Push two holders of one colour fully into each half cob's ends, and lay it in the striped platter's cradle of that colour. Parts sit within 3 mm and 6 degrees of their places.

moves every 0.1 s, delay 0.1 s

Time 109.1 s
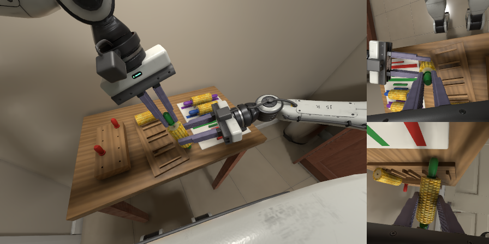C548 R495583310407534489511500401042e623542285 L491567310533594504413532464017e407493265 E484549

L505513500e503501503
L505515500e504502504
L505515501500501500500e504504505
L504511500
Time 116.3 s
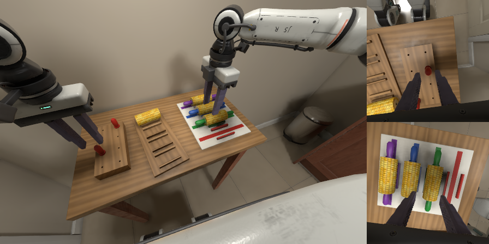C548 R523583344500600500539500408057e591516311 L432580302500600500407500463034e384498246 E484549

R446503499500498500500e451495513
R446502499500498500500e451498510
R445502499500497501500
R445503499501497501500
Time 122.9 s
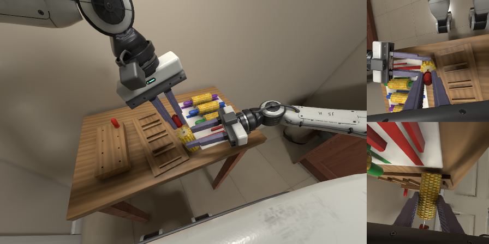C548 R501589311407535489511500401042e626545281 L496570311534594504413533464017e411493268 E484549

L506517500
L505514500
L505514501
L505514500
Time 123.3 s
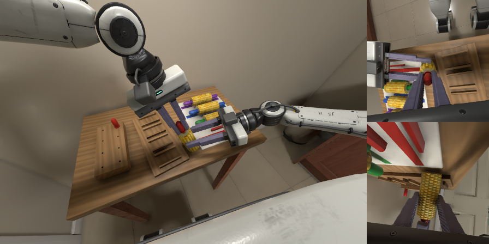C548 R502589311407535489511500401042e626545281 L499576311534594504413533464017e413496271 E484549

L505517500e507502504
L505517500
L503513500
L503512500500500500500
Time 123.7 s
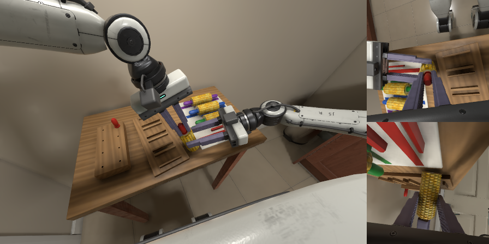C548 R502589312407535490511500401042e626545281 L500578311534594504413533464017e415496272 E484549

L501509500
L500505500
L499501500
L498498500
R499499499500500501500 L498497500
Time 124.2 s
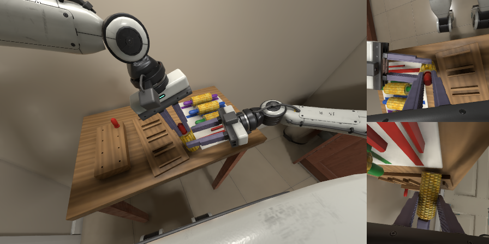C548 R502589311407535489511500401042e626545280 L500578311534594504413533464017e414496271 E484549

hold
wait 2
L499499500500500500517
R501501500
hold
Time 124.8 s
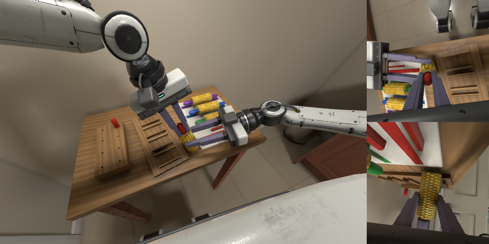C548 R501589311407534489511500401042e626545280 L499578311534594504413533464017e414496271 E484549

hold
hold
hold
L500499500
L497493500
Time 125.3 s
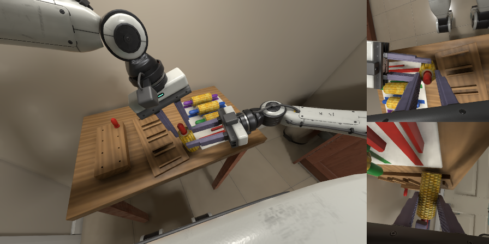C548 R501589311407534489511500401042e626545280 L499578311534594504413533464034e414496271 E484549

L494484500
L487473499500500501500
L479469501500500503500
L466481507499500505500e489492488
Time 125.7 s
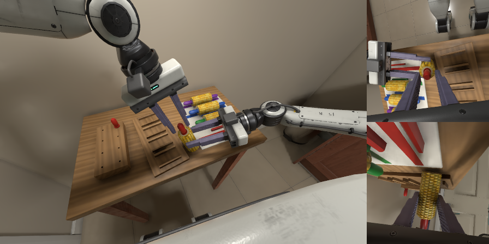C548 R501589311407534489511500401042e626545280 L496571311533594504412532464034e411494268 E484549

L454499513499500507500
L448511517499500509500
L448515517499500509500
L448515517499500509500e491506498
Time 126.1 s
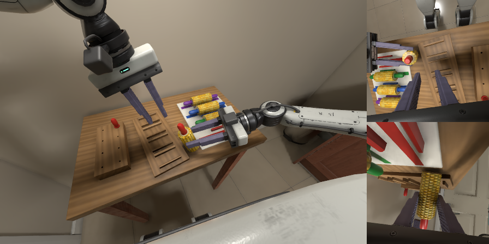C548 R501589311407534489511500401042e626545280 L478568316524597503410523464034e405493265 E484549

R500499500 L448515518499500509500e493505499
R499493500 L449515518499500509500e494507500
R498486500 L449515517499500509500e494508501
R494480499 L452514516499500508500e495508502
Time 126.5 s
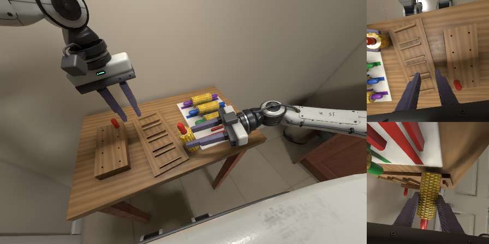C548 R501587311407534489511500401042e626544280 L452575324510600501407509464034e401498264 E484549

R490476499 L457512515500499507500e497507503
R489480499 L467509511500499506500
R490486499 L479506507500500504500
R494492499 L490503504
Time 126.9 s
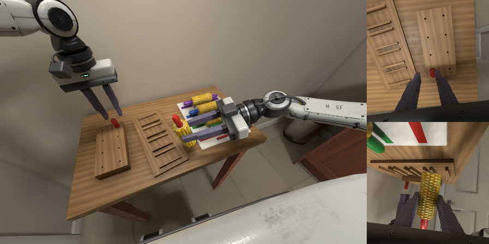C548 R498579311407534489511500401042e626543282 L437580329502600500407501463034e399500265 E484549

R498497499 L497501501
L500500500
hold
R500500500502499501500 L500501500
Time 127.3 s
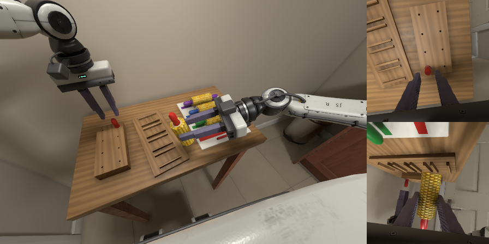C548 R496577310407534489511500401042e625543283 L434581330500600500407500463034e399501265 E484549

R500500500511496502500 L500508500
R500500500522492502500 L500516500
R500500500534488504500 L501524500
R500500500543484505500 L501528500
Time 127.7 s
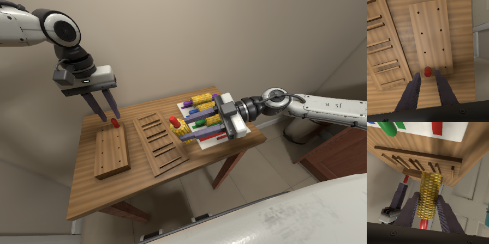C548 R496577310407534489519524405042e625544283 L434585331500600500407500463034e399502266 E484549

R500500500548483505500 L500524500e500507504
R500500500550482506500 L500517500500500500466
R500500500551481506500 L501508499
R500500500552481506500
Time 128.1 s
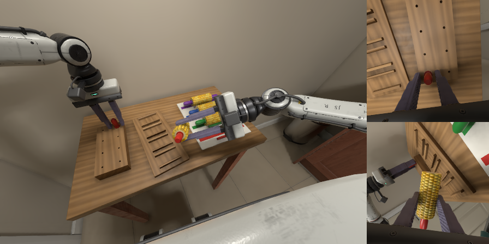C548 R496578310407534489535581452042e625546282 L434595330500600500407500463034e399506268 E484549

R500499500552481506500 L500500500
R500499500551481507500e500501500
R500500500551481507500
R500500500552482506500 L500499500
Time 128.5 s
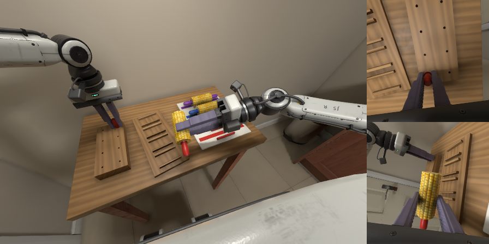C548 R496578310407534489529590533042e625547282 L434595330500600500407500463017e399506268 E484549

R500499500552482506500 L500493500
R500499500551482506500 L500484500
R500500500546483506500 L500475500
R500500500539485505500 L500468500500500499500
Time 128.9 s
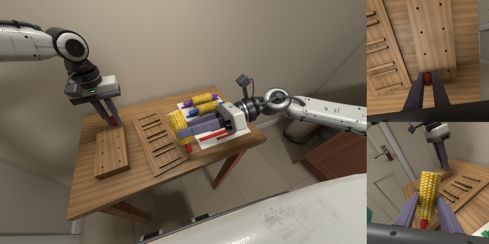C548 R496577310407534490505541591042e625549281 L434590330500600500407500463017e398505267 E484549

R500503500524491503500 L500460500500500497500e500485491
R500506500511496501500 L501453500501500495500e499484489
R500510500507498501500 L503450500501500494500e499486489
R500512500508497501500 L507451498500500494500e501487491
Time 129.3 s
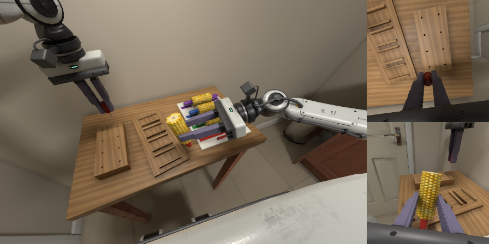C548 R496579310407534489492510599042e624551281 L434572330505600501407505463017e398499263 E484549

R500512500507497501500 L521462492500500494500e502488493
R500510500505498500500 L536475486501500493500e503489494
R500509500 L544487482500500493500e503492495
R500508500501500500500 L547495481500500493500e503494497
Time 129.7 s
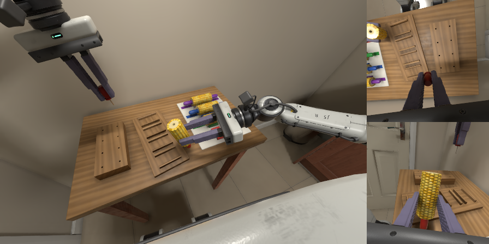C548 R496585310407534489488500599042e624554281 L448556325516599502408516463017e399493259 E484549

L549498480501500493500
L549499480501500493500
L548498480500500493500
L548498481500500493500e508494502
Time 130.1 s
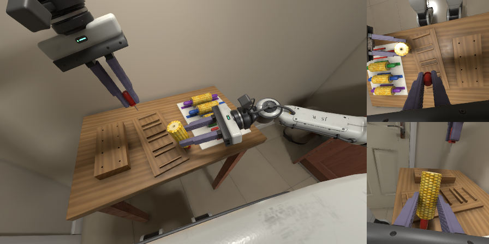C548 R496586310407534489489500599042e624554281 L467556318524597503410524464017e400491259 E484549

L544500482501500494500e509493502
L539501484501500494500e508496503
L528505490e507499504
R500500500 L517507495500500497500e505501504
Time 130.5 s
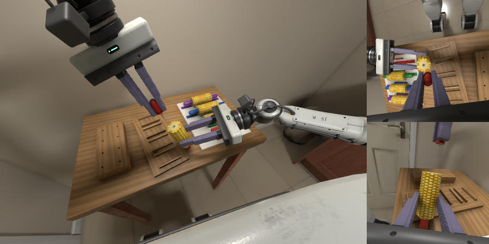C548 R496586310407534489489500599042e624554281 L486557310532595504412532464017e405488260 E484549

L508505498
hold
hold
hold
L501507500
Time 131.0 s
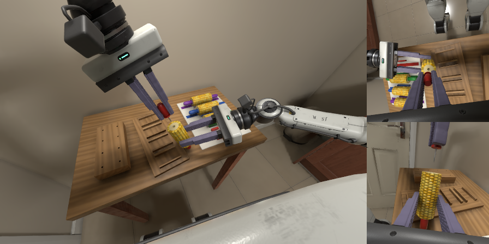C548 R496586310407534489489500599042e624554280 L488558309534594504413533464017e406489261 E484549

L503513500
L505517500
L506517500
L506516501
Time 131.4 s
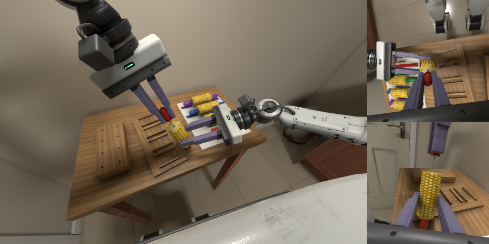C548 R496586310407534489489500599042e624554280 L490564309534594504413533464017e407491263 E484549

L505514501
L505514500
L505513500
L505515500e506501505
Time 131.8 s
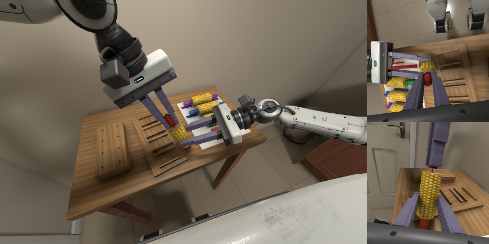C548 R496586311407534489489500599042e624554281 L492568310534594504413533464017e407492265 E484549

L505514500
L503512500
L503511500
L502508500
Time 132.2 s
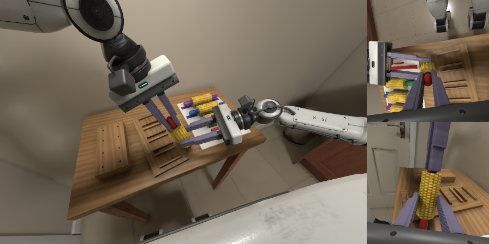C548 R497587311407535490489500599042e624554281 L493570310534594505413534464017e408492266 E484549

L500504500
L499500500
L498497499
hold
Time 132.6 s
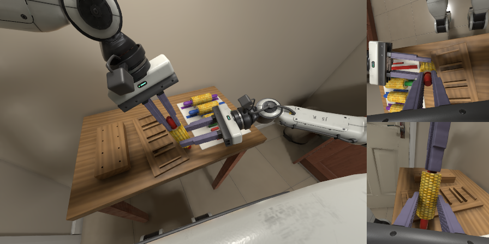C548 R496586310407535489489500599042e624554280 L492570310534594504413534464017e408492265 E484549

L499497500
hold
hold
R501501500500500500500 L499498500500500500517
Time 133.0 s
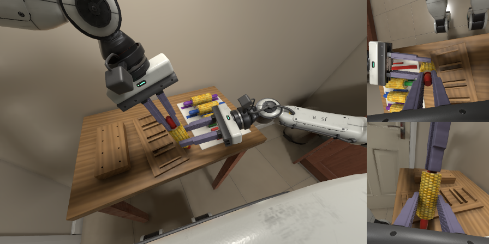C548 R496586310407534489489500599042e624554281 L492570310534594504413533464017e408492265 E484549

hold
hold
hold
L500499500
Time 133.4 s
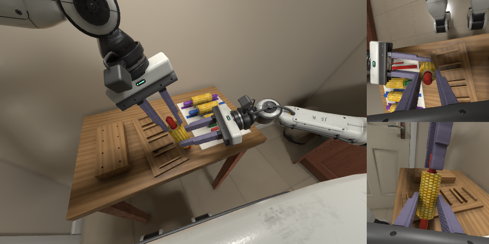C548 R496586310407534489489500599042e624554280 L492569310534594504413533464034e408492265 E484549

L497493500
L494484499
L488473497500500503500
L480467495499501507540e501484486
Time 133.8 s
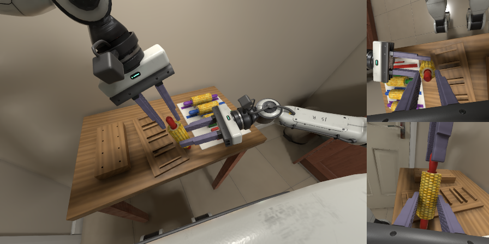C548 R496586310407534489489500599042e624554280 L490564309534594504413533464034e407491264 E484549

L467473489498501512540e501481482
R501499500 L456483483498500516540e498482480
R504496502501500498500 L453490481498500517540e497485481
R508493504501499496500 L456494481498500516540e497489483
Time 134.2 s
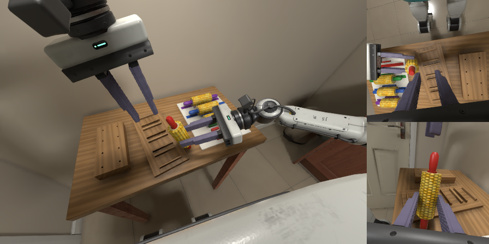C548 R497586310407534489489500599042e624554280 L474554304515599502408515464045e406484256 E484549

R511493505502498492500 L466497485498500512540e496493487
R514495506503497488500 L477499490499500507540
R517496507504497485500 L488500495499500504533
R519497508504497484500
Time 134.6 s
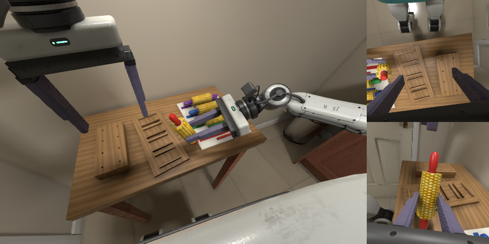C548 R502583313413548488485498599042e625550281 L461552298501600501407501463125e404481250 E484549

R520498508504497483500
R520499509504497483500
R521500509505497483500 L500500500
R521501509505497483500
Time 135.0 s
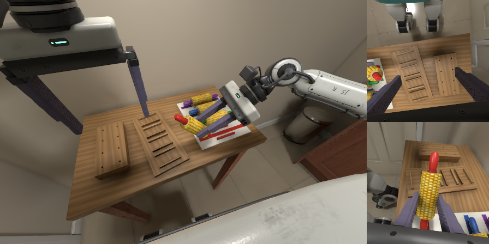C548 R511583317429570488480496598042e623547285 L461552298500600500407500463128e404480250 E484549

R521501509504497483500
R522501509504496483500
R522502509504496484500
R522502509504497484500
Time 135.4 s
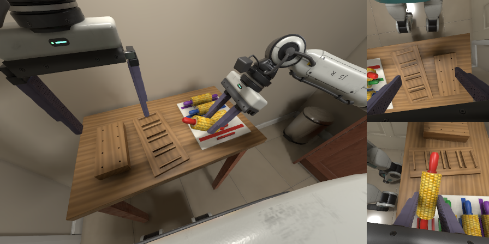C548 R522584321453588490473496596042e617545293 L461552298499600500407499463128e404480250 E484549

R523502510505497483500
R522502510505497483500
R522502510504497483500
R523502510504497483500
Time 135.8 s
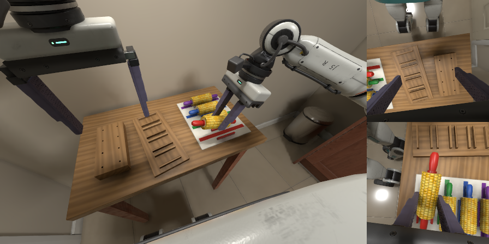C548 R531585325474596495468497595042e613543297 L461552298499600500407499463128e404480250 E484549

R521502509504497484500
R519503508503497486500
R517504507502498491500
R514504506502499495500
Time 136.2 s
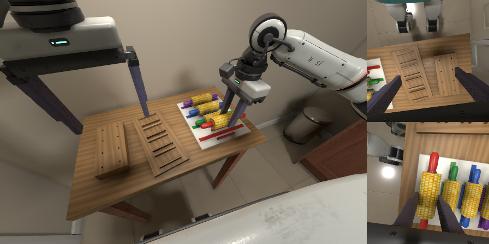C548 R540586329496600499464500593042e608542302 L461552298500600500407500463128e404480250 E484549

R509502504
R502500501500500499500
hold
hold
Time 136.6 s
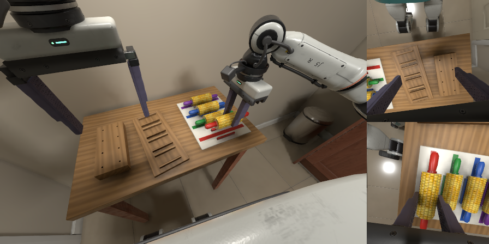C548 R542587330500600500463500593042e609542302 L461552298500600500407500463128e404480250 E484549

R500505500
R500512499
R500519499
R500521500e504504496
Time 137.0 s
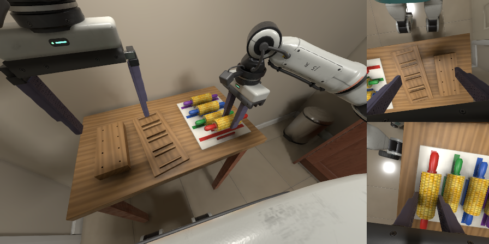C548 R542592330500600500463500593042e609544301 L461552298500600500407500463128e404480250 E484549

R499518500e503503497
R500514500e502502498 L500500500
R500511500e502504498
R500508500500500500512e501502499
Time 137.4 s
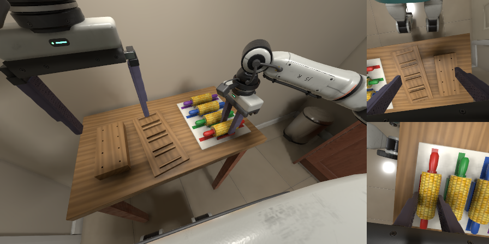C548 R542598330500600500463500593042e610544300 L461552298500600500407500463128e404480250 E484549

Re501502499
R500501500
hold
hold
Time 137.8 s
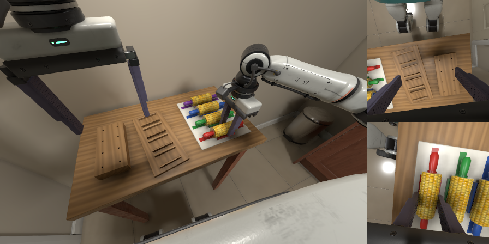C548 R542600330500600500463500593053e610546300 L461552298500600500407500463128e404480250 E484549

hold
R500498500
R500492500
R500484500
R500472500
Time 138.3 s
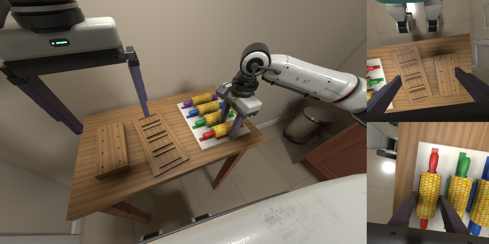C548 R542599330500600500463500593054e610545300 L461552298500600500407500463128e404480250 E484549

R500462500500499500540
R500455500500499500540e496474506
R500452499500500500540e497464504 Le500501499
R500453499500501500540e496463502
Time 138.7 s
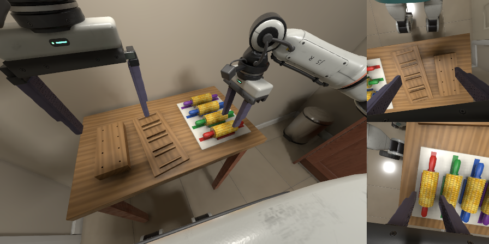C548 R542583330500600500462500593054e609538302 L461552298499600500407499463128e404480250 E484549

R500458500500500500540e496470501
R500469501500500500540e496476500
R500480500500500500540e498481498
R500490499500500500540
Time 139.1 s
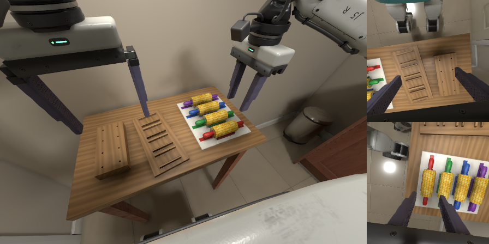C548 R542565330500600500463500593054e607525303 L461552298500600500407500463128e404480250 E484549

R500496500500500500540
R500500500500500500540
R500500500500500500526
hold
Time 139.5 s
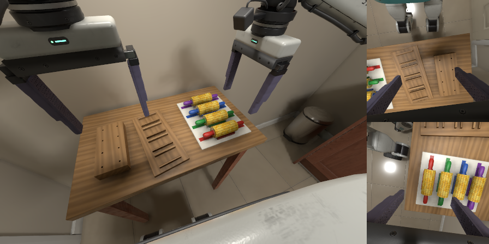C548 R542562330500600500463500593123e607522302 L461552298500600500407499463128e404480250 E484549

hold
hold
hold
hold
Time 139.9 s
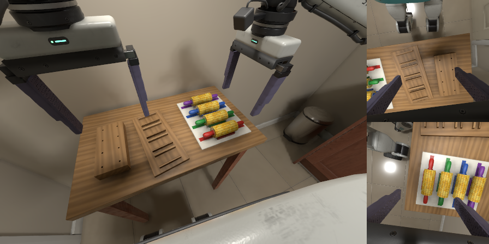C548 R542562330500600500463500593128e607522302 L461552298500600500407500463128e404480250 E484549

hold
hold
hold
hold
